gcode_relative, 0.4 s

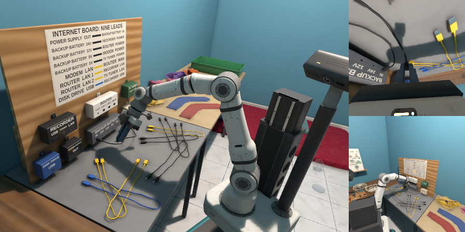R 402 -460 847, 54 0 -84, 1 100 0, 11. Base. Camera 833 341 1457, -61 -64 -47, -76 64 10

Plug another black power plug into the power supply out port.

G91 G1 X63.8 Y11.5 Z1.3 A0.2 B0.3 C-27.3 S0.0
